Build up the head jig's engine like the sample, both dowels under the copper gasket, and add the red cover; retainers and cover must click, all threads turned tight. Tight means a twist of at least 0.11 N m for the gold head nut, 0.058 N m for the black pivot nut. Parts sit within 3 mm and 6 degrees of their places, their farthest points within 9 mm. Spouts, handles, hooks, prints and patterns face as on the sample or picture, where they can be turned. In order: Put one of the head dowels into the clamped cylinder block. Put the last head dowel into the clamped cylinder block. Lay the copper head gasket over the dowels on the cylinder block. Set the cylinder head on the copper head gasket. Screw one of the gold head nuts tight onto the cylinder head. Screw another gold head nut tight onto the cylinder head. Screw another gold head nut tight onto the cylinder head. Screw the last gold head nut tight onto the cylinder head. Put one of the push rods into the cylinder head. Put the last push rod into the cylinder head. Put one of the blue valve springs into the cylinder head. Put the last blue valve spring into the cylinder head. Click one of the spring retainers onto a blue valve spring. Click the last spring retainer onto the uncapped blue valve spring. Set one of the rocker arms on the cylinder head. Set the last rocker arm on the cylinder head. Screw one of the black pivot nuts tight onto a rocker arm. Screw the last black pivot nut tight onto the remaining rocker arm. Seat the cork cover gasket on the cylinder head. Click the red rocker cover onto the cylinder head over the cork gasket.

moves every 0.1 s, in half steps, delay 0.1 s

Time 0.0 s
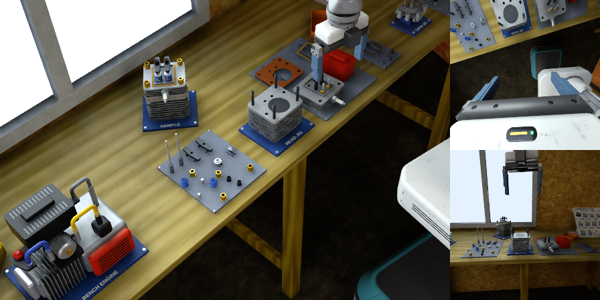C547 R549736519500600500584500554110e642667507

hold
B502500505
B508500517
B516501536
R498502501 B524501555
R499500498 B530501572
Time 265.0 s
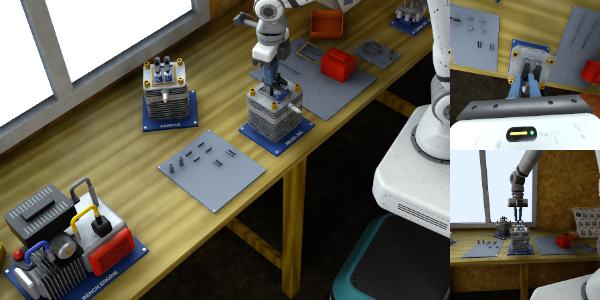C547 R514769548500600500529500596014e597671530

R500500500500384500500
R500500500500382500500
R500500500500382500500
R500500500500382500500
R502498501500382500500
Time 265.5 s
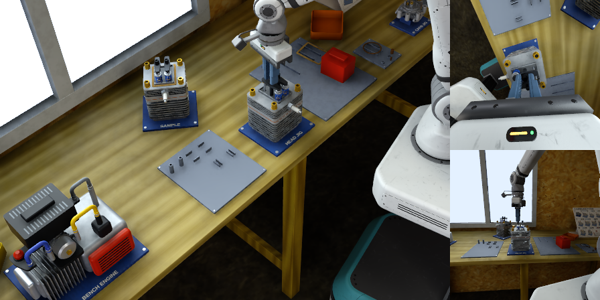C547 R514769548500600500429500570014e597671530

R502498501500382500500
R500500500500382500500
R500500500500382500500
R500500500500382500500
R500498500499390502492
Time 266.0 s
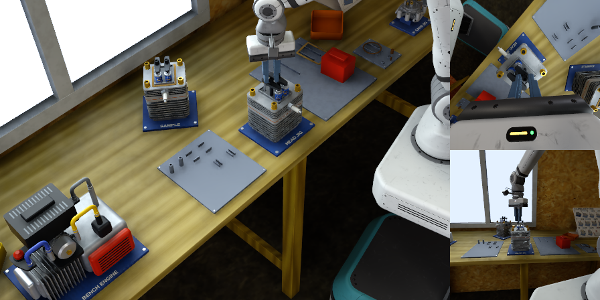C547 R514769548501600500405501469014e597671530

R500500500499432502500
R500500500500476500500
hold
hold
hold
R500500500500548500500
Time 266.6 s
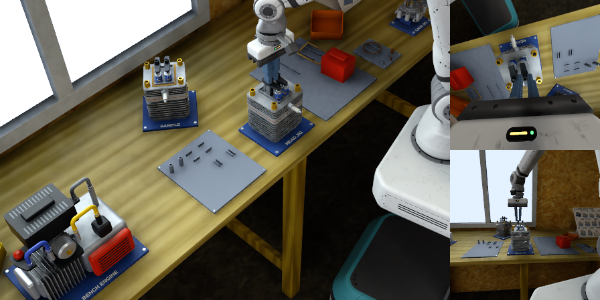C547 R514769548501600499418500442009e597671530

R500500500500596500500
R500500500500616500500
R500500500500618500500
R500500500500618500500
R500500500500618500500
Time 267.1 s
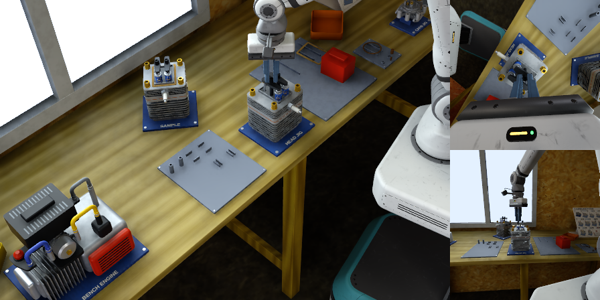C547 R514769548500600499404500527009e597671530

R500500500500618500500
R500500500500618500500
R500500500500616500500
R500500500500616500500
R500500500500618500500
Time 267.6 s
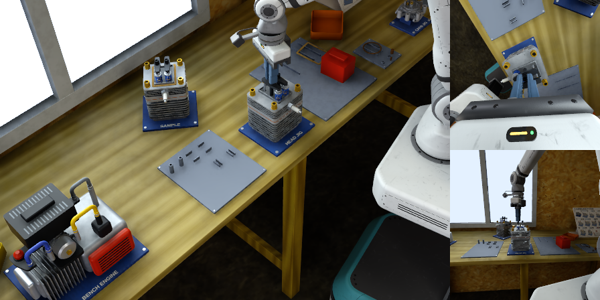C547 R514769548500600500479500598009e597671530

R500500500500618500500
R500500500498618499500
R500500500498618499500
R500500500500618500500
R500500500500618500500
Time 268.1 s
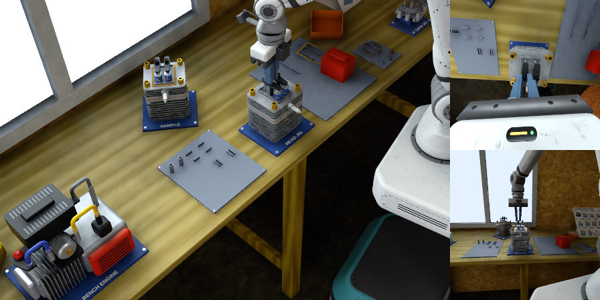C547 R514769548500600500577500564009e597671530

R500500500500618500500
R500500500500618500500
R500500500500618500500
R500500500500618500500
R500500500500618500500
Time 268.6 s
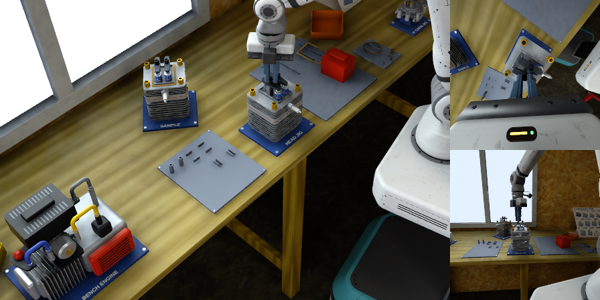C547 R514769548500600500592500461009e597671530

R500500500500618500500
R500500500500618500500
R500500500500610500505
R500500500500568500500
R500500500500526500500
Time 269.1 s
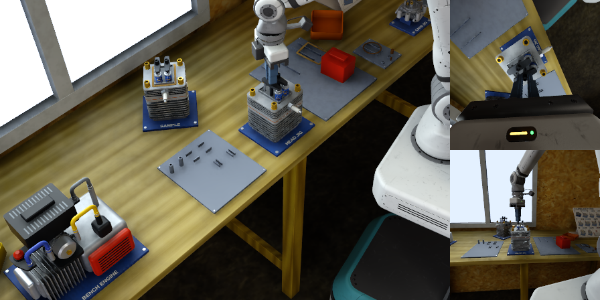C547 R514769548500600500514500401009e597671530

hold
R501498498500492500500
R501498498500450500500
R500500500500406500500
R500500500500386500500
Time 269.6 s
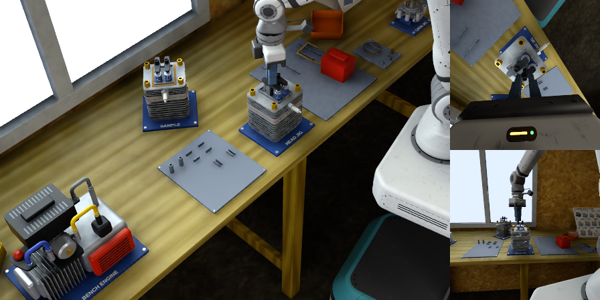C547 R514769548500600500533500406014e597671530

R500500500500384500500
R500500500500382500500
R500500500500382500500
R500500500500382500500
R500498500500382500500
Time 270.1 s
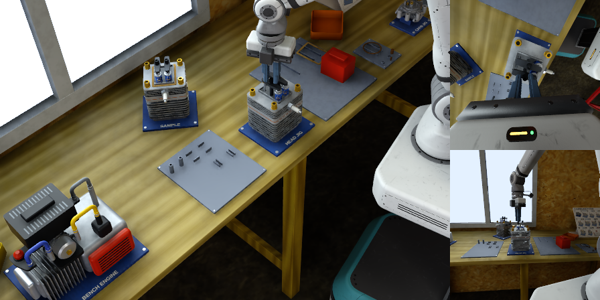C547 R514769548500600500599500485014e597671530

R500498500500382500500
R500500500500382500500
R500500500500382500500
R500500500500382500500
R500500500500382500500
